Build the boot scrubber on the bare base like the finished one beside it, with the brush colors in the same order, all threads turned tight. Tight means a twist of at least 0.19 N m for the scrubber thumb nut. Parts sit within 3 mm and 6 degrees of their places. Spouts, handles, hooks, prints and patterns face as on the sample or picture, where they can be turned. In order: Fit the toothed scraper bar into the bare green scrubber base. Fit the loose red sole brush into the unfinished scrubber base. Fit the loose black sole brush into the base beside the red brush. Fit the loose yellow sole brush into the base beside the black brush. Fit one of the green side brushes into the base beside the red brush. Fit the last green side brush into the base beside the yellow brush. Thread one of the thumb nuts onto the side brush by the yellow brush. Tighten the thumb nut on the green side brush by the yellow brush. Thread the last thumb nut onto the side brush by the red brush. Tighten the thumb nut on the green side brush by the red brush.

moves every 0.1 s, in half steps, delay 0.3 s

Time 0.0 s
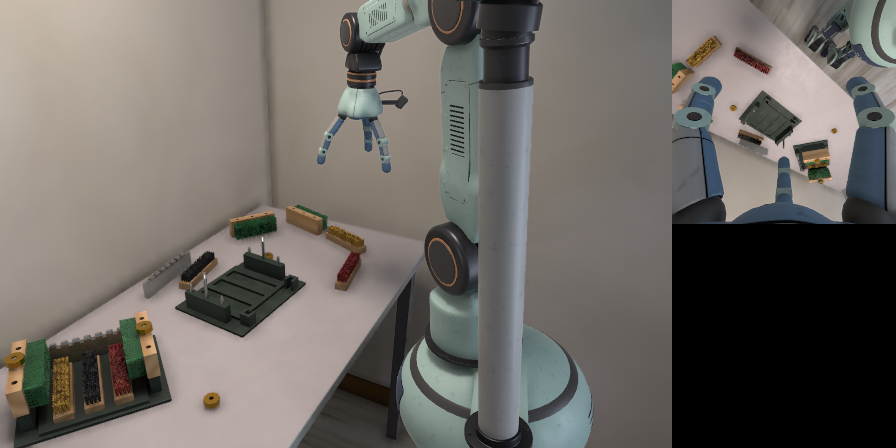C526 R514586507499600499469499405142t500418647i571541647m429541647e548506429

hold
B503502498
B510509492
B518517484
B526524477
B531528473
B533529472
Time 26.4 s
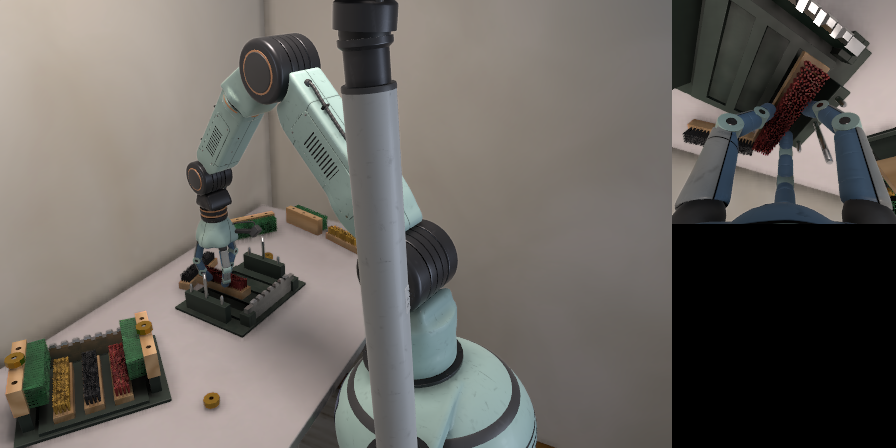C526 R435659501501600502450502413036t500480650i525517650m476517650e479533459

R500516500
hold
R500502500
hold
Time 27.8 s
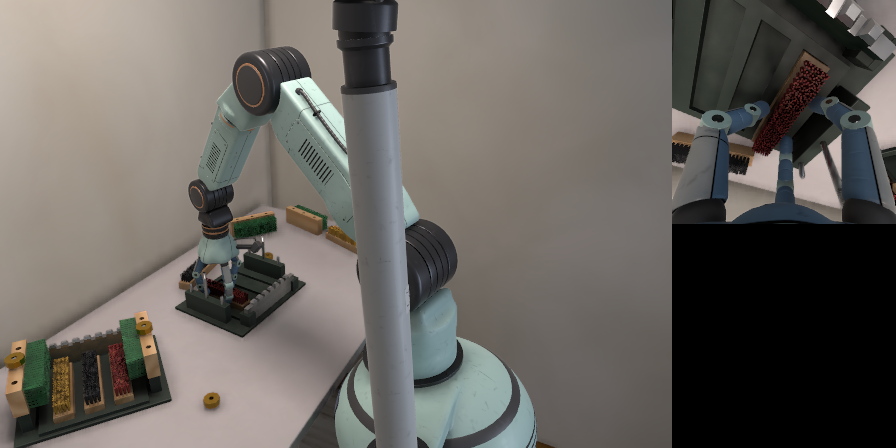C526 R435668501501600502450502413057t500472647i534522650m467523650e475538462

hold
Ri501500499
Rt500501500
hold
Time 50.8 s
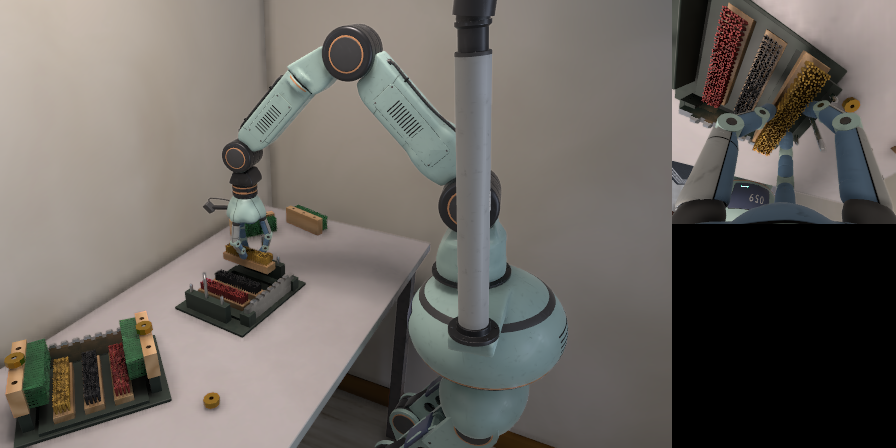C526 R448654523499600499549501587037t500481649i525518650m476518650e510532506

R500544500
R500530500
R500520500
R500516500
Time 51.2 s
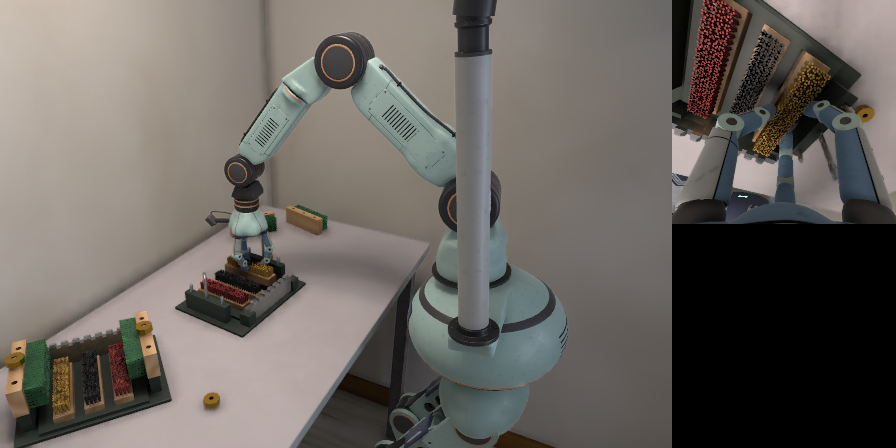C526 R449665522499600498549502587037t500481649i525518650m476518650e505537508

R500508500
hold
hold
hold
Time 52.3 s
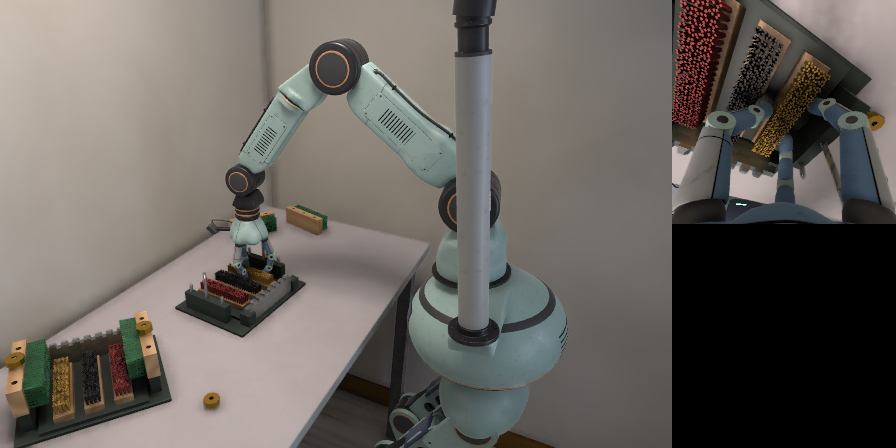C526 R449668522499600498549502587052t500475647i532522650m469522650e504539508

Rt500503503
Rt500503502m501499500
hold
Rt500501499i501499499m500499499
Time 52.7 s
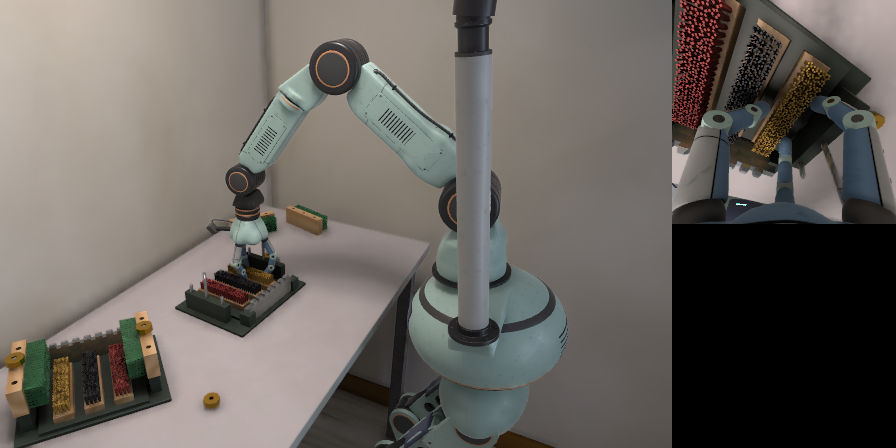C526 R449668522499600498549502587057t500473648i534522649m465523649e504539508

Rt500501498m499499498
Rt500501498i502499498
R500498500
R500488500
R500478500t500500499
R500474500
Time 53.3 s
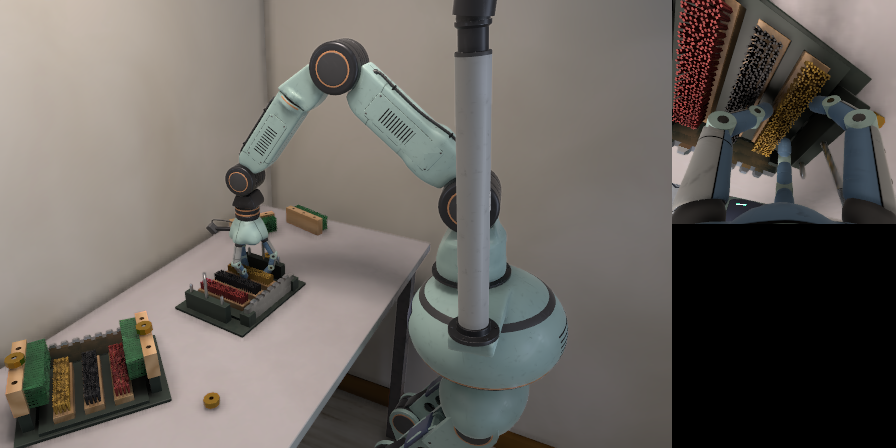C526 R449668522499600498549502587053t500477647i535520647m465521647e504539508

R500476500
R500484500
hold
hold
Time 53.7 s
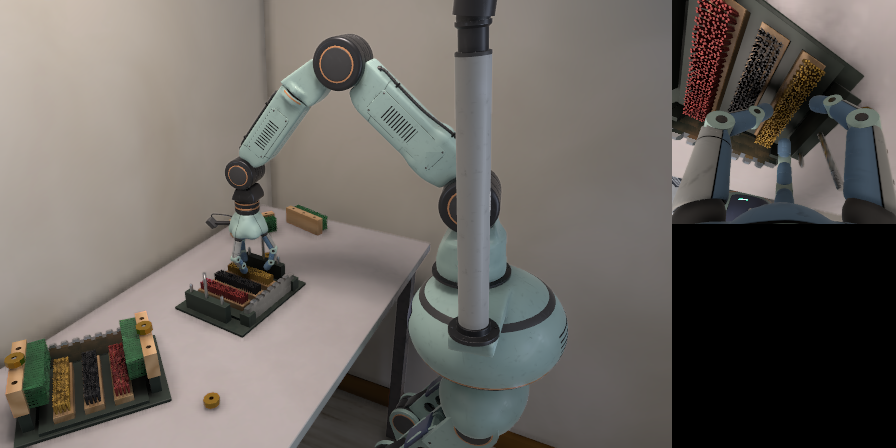C526 R449663522499600498549502587054t500477646i535520647m465521647e506536508

hold
hold
R500486500t500479500i503501500m497501499
R500470500t500467500i513507500m487507499
R501444502t500470500i515508500m485508500
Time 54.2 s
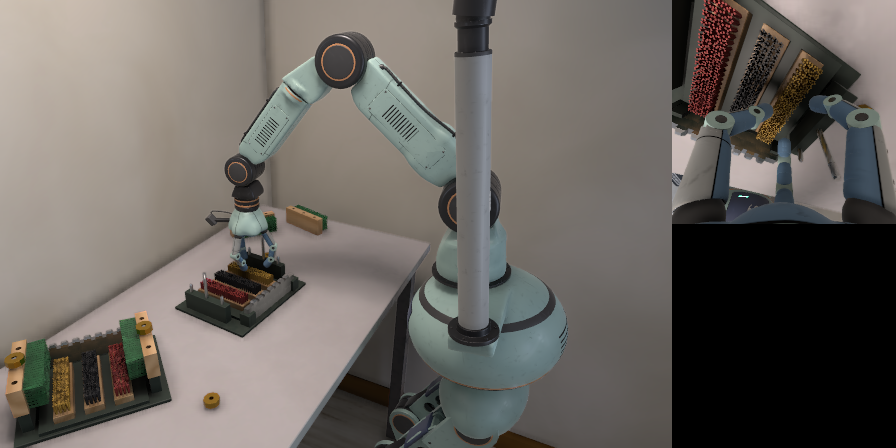C526 R449662522499600498549502587054t500477646i535520647m465521647e506535507

R505424509m489506500
R513416530502502499500
R519418552501504497500
R527434574499504498500
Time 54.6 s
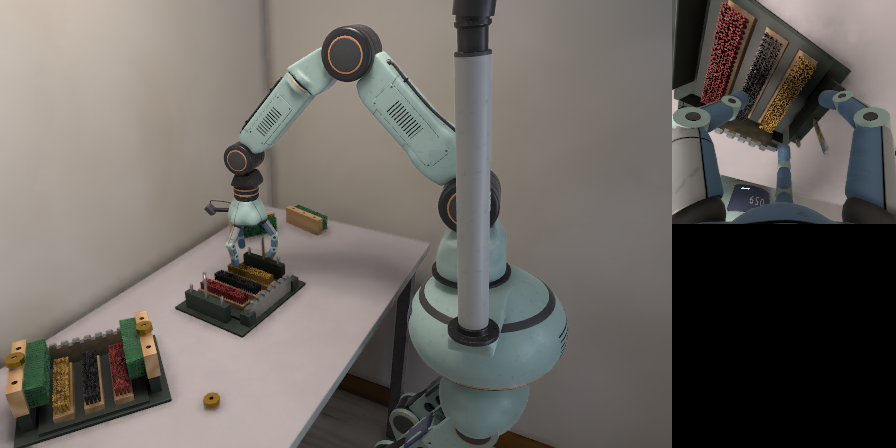C526 R449651523499600498549502587096t500443647i549528647m451528647e512529506

R534456589500506500500i500501500
R535476595502506499500
R535488600502506499500
R536498602502506499500
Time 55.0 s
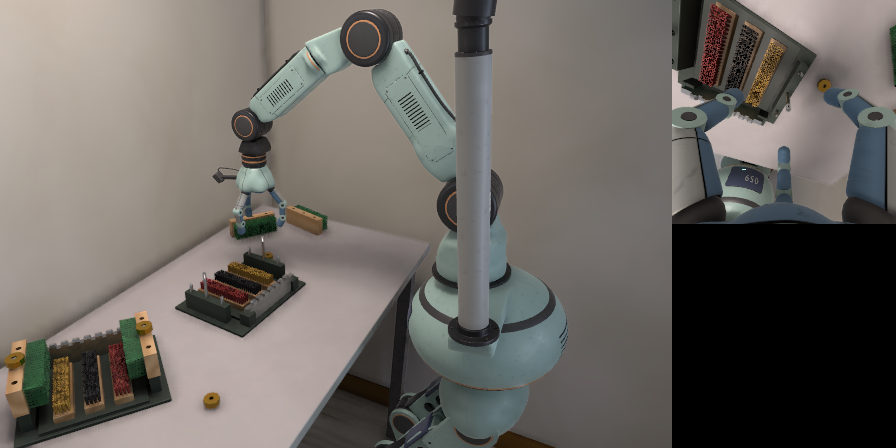C526 R453637536499600498552502586100t500442647i550528647m450529647e519525508

R537508599502506499500
R536514602502508499500
R534518598502506499500
R537524599502506499500
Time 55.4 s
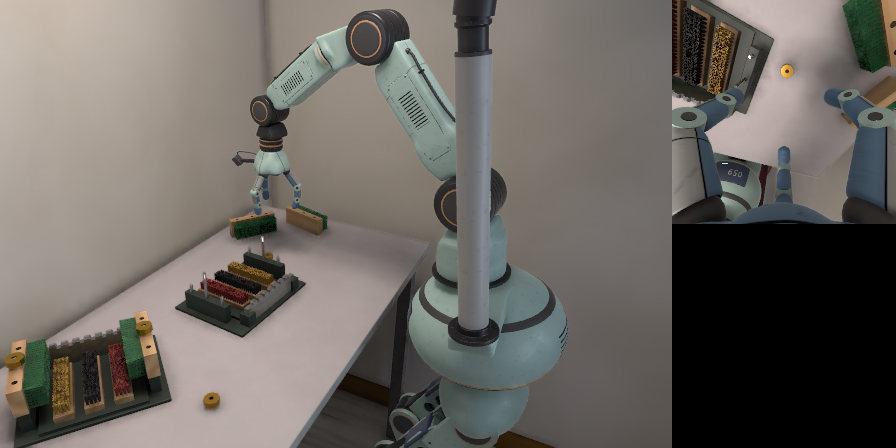C526 R461635558499600499556502583100t500442647i550529647m450529647e522525515

R536528597502506499500
R534532598502506499500
R533536596502506499500
R534540594502506499500
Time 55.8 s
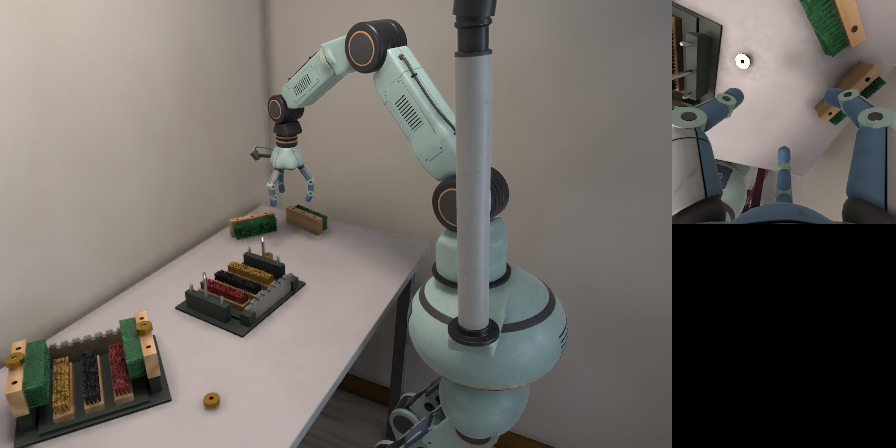C526 R469640579499600499560501580100t500442647i550529647m450529647e523531526

R534542589503506501500
R529546581503506501500
R523546567502504499500
R516540544502502499500
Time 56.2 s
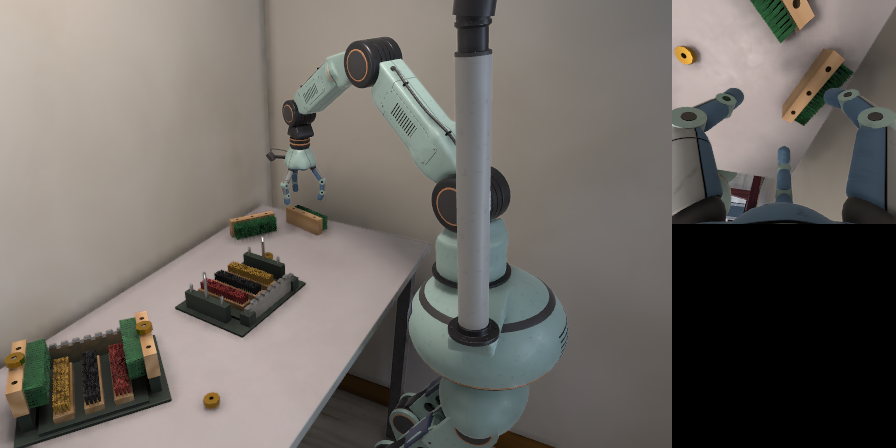C526 R476648601500600499563501577100t500442647i550529647m450529647e522541539

R509530523
hold
R500504500
hold
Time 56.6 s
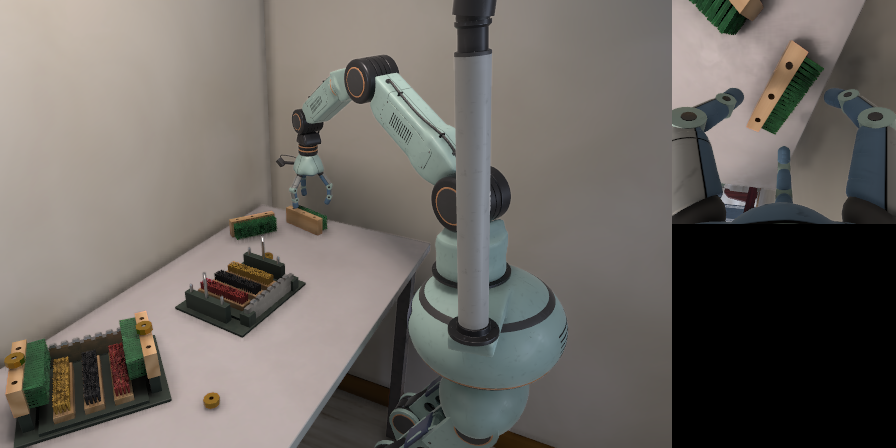C526 R481657613500600500565500576100t500442647i550529647m450529647e523551549

R500500500500502500500
R500500500
hold
hold
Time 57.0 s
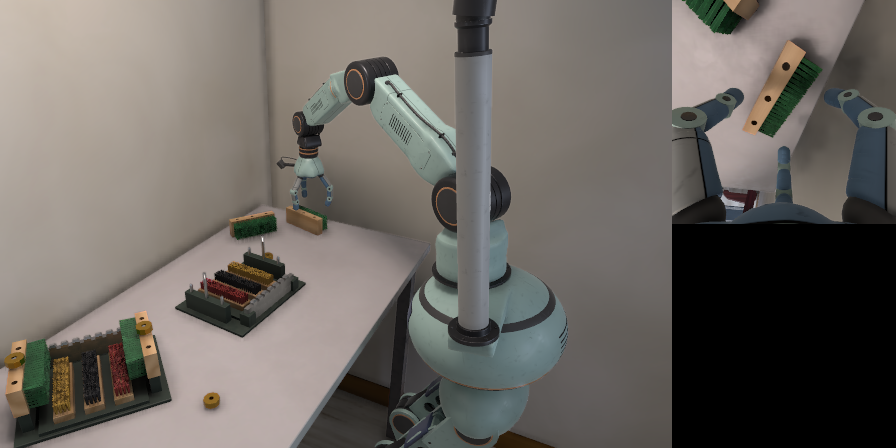C526 R481658614500600500566500575100t500442647i550529647m450529647e523553550

hold
R499512498
R497528499
R497546499
R499556498
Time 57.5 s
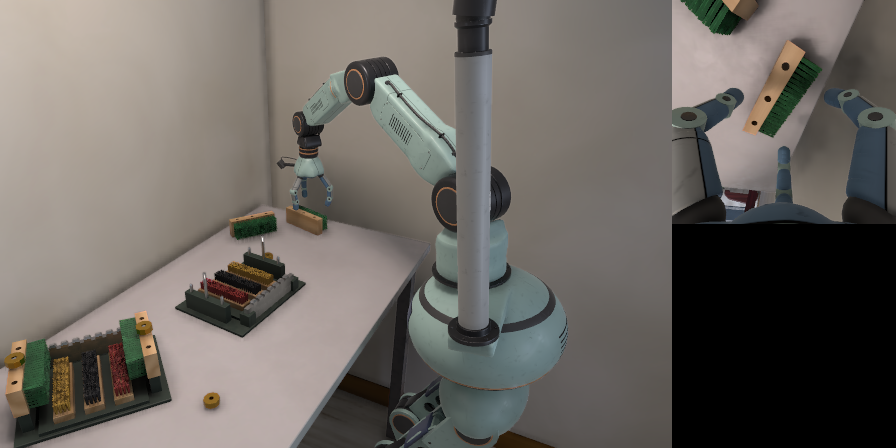C526 R481659614500600500566500575100t500442647i550529647m450529647e523553550

R500548500
R500528500
R500514500
hold
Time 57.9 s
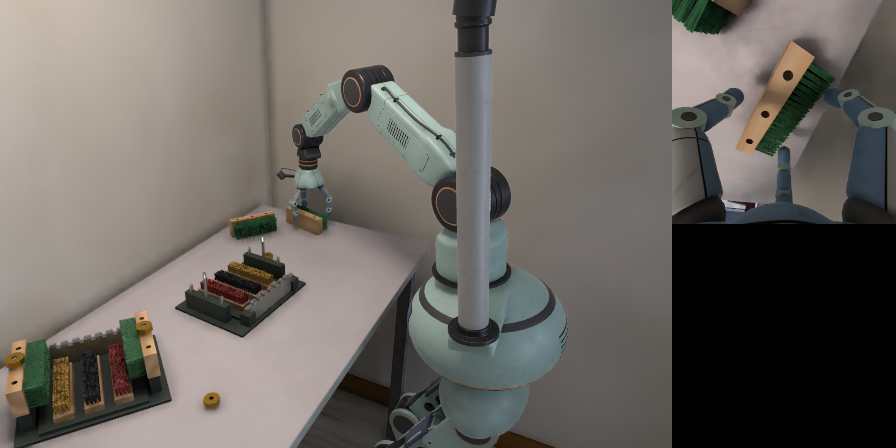C526 R480669613500600500566500575100t500442647i550529647m450529647e521558552

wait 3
Rt500520500i487492500m513492500
Rt500512503m513493500
Rt500516500i488493500m512493500
Rt500516499i490494500m510494500
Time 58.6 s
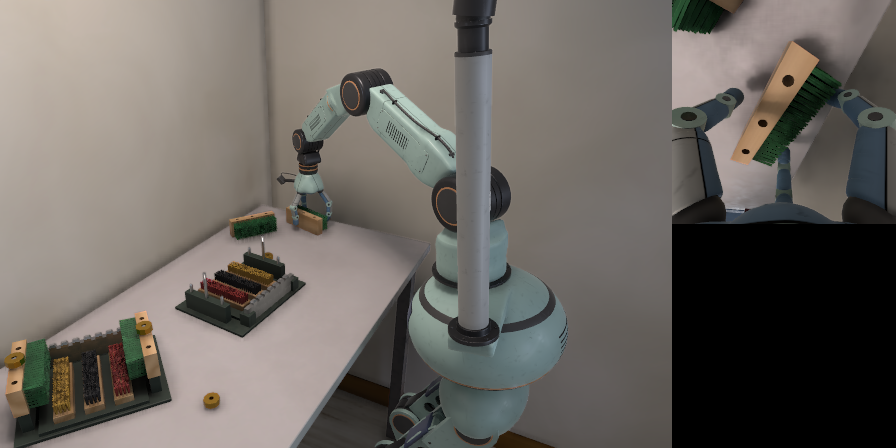C526 R480671613500600500566500575100t500442647i550529647m450529647e520560553

Rt500518498i490494500m510494500
Rt500517498i490493499m510493499
Ri491491498m509491498
Rt500513498i491490498
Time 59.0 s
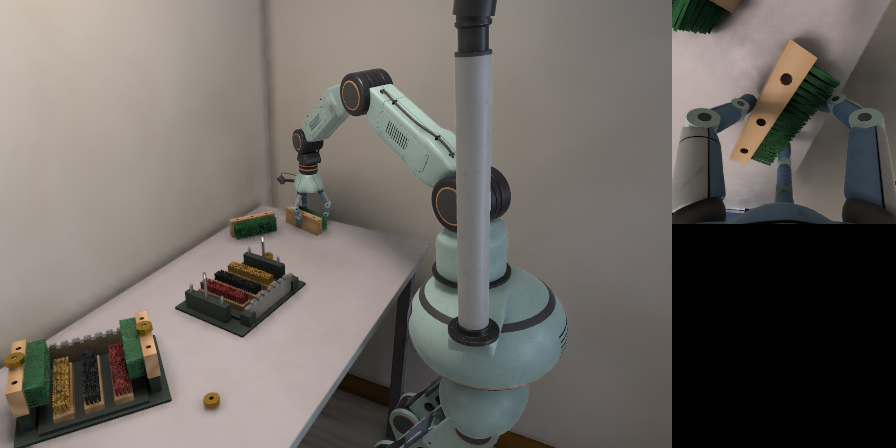C526 R480671613500600500566500575071t500458649i538523647m462523647e520560553

hold
Ri492490499m507490499
hold
hold
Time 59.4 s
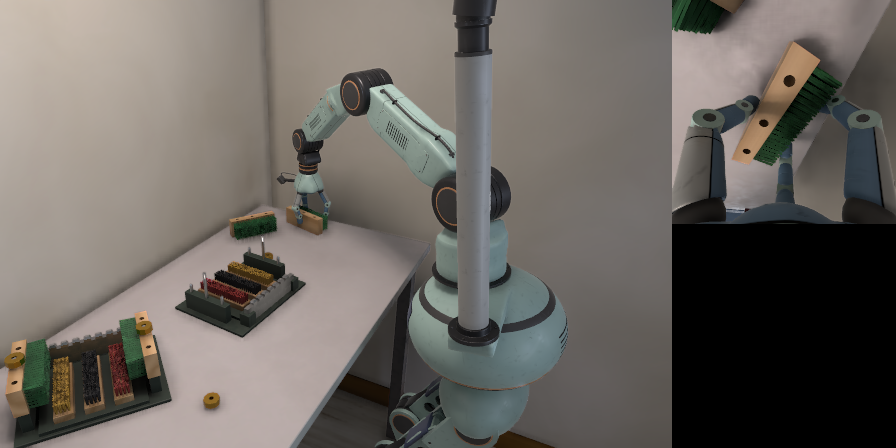C526 R480671613500600500566500575070t500460649i537525648m463525648e520560553

R500490500
R499474498
R497448490
R491426477500498500500
R482418457
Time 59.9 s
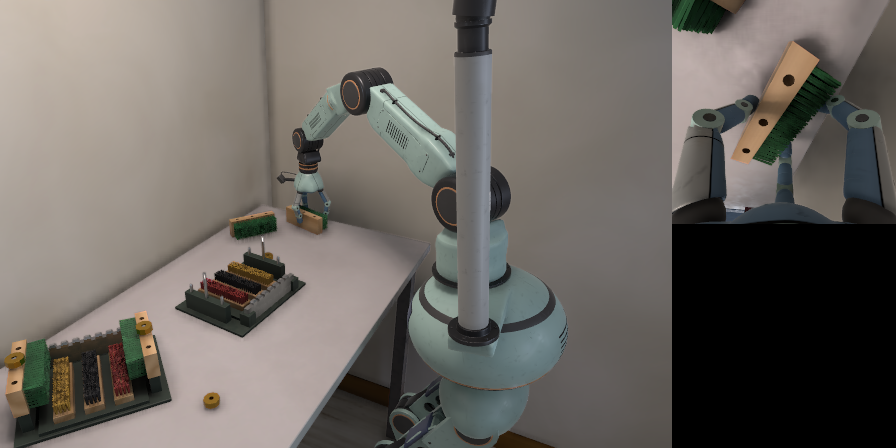C526 R480670613500600500566500575070t500460649i537524648m463524648e520559553

R475422441500498500500
R468432426501496502500
R465442416
R465452412500496500500
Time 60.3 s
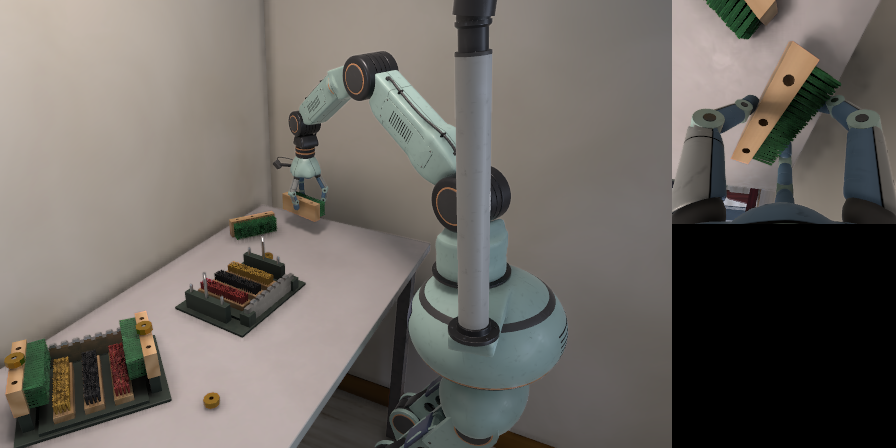C526 R478655607500600501565500576070t500460649i537524648m463524648e522549547

R465460412500494500500
R463466408
R462472407498496501500
R460476403498496501500
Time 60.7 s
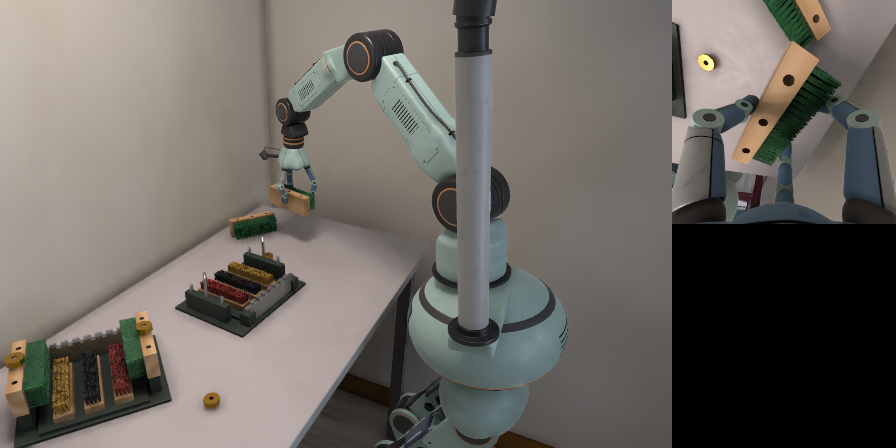C526 R470642588499600502563499578070t500460649i537524648m463524648e522536534

R460478403500496500500
R460480403500494500500
R461484405498494501500
R461488405498496501500
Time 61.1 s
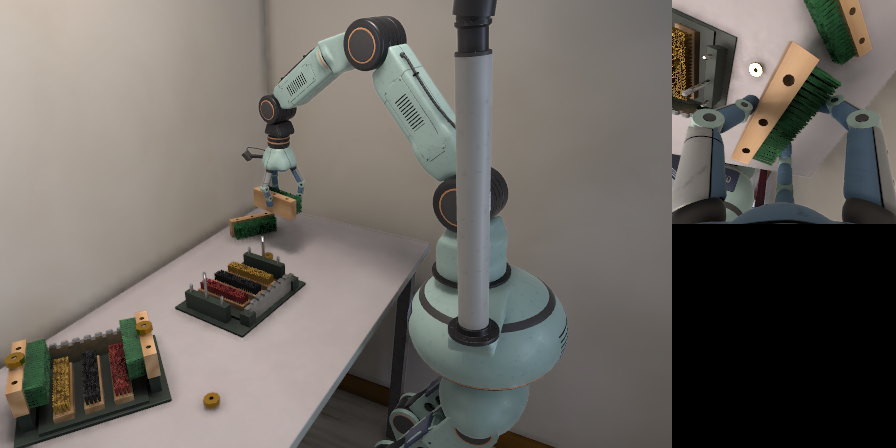C526 R462637567499600502560499580070t500460649i537524648m463524648e522529522

R458488404499496503500
R459492401501496502500
R460494403500496500500
R459494401498494501500
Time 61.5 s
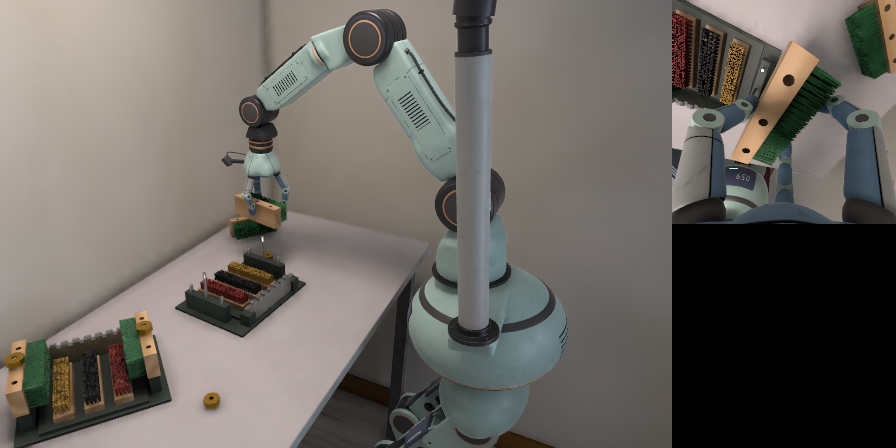C526 R453633546498600502557499582070t500460649i537524648m463524648e521525512

R460498403498494501500
R460500403500496500500
R461502405501496502500
R460506403499494503500
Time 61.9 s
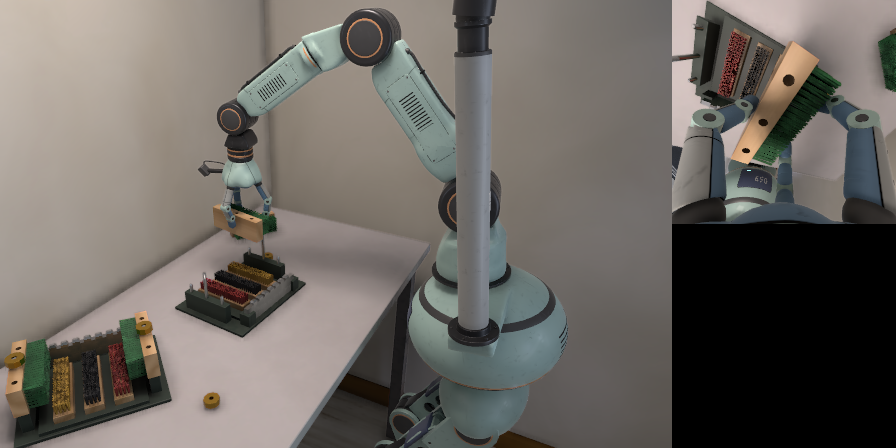C526 R445632524498600503554499584070t500460649i537524648m463524648e518524504

R462510407
R469514428500498500500
R479518448500496500500
R487520470
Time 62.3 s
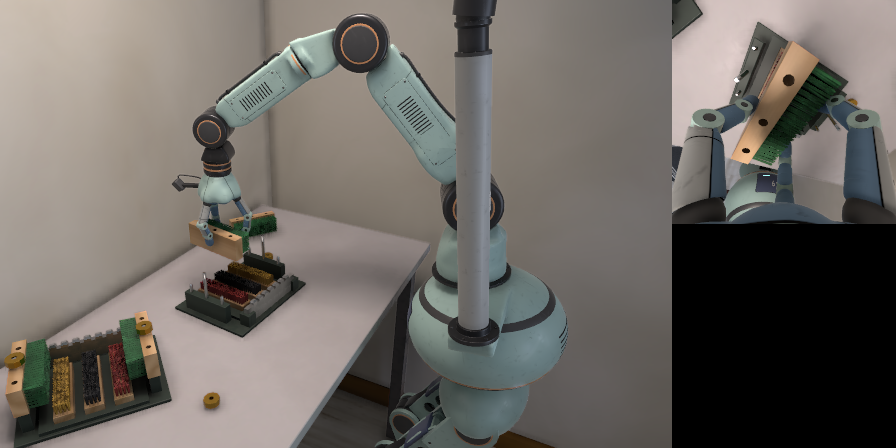C526 R436633503497600503551499586070t500460649i537524648m463524648e514526496

R497520490
R500512500
hold
hold
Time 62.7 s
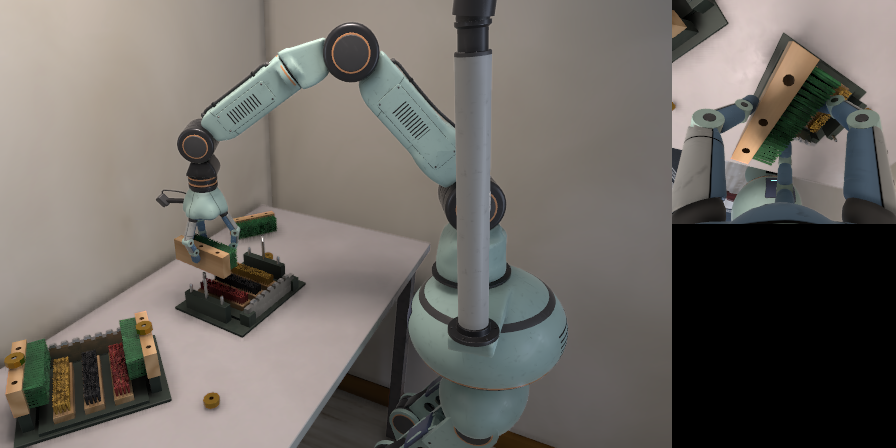C526 R432637493497600504549498587070t500460649i537524648m463524648e509529491

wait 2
R502502499498500501500
R503506501498500504500
R503510501
R502516499
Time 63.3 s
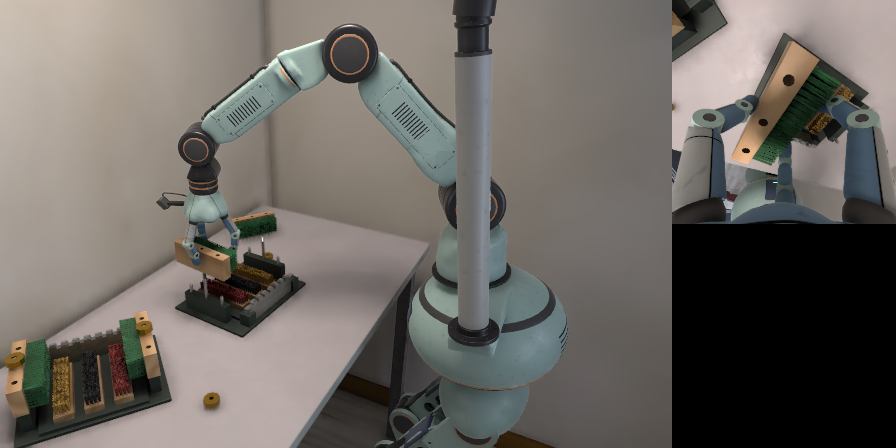C526 R432638493497600503549498587070t500460649i537524648m463524648e508530491

R502520499
R502522499
R502522499
R500518500
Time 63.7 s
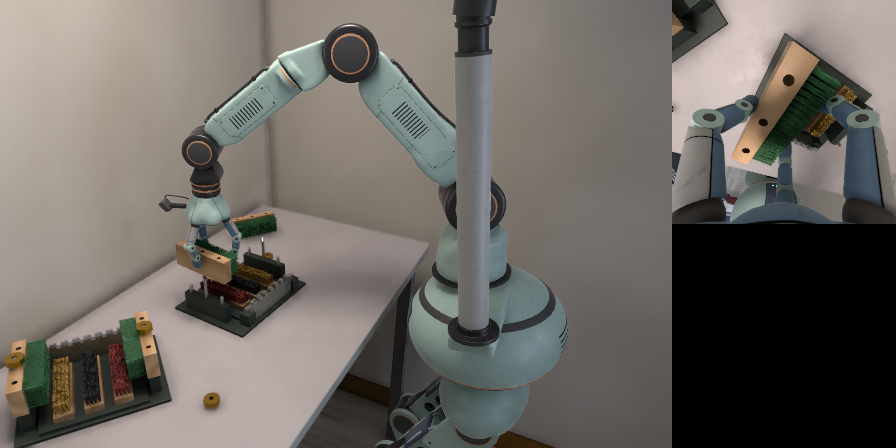C526 R432641493496600502549500587070t500460649i537524648m463524648e508530492

R500510500
hold
R502500499
hold
